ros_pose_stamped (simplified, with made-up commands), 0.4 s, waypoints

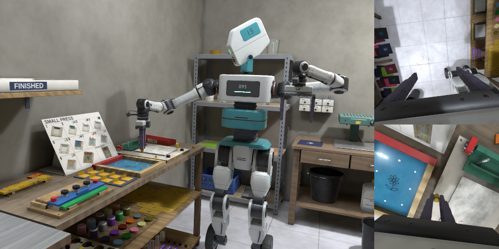R 457 -512 852, 0 0 -100, -97 -24 0, 19. L 379 331 1079, 0 0 -100, 0 -100 0, 128. Base. Camera 2016 406 1275, -91 -37 -15, -38 92 3
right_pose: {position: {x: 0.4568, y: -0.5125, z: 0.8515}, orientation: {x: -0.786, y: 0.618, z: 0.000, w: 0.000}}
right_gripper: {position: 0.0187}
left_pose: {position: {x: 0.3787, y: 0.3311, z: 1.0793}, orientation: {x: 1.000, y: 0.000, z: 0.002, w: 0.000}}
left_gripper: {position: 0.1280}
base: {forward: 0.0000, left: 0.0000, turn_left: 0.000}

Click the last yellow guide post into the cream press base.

right_pose: {position: {x: 0.4574, y: -0.5130, z: 0.8503}, orientation: {x: -0.788, y: 0.616, z: 0.001, w: 0.000}}
right_gripper: {position: 0.0000}
left_pose: {position: {x: 0.3800, y: 0.3304, z: 1.0790}, orientation: {x: 1.000, y: 0.000, z: 0.000, w: 0.000}}
base: {forward: -0.0068, left: 0.0000, turn_left: 0.000}
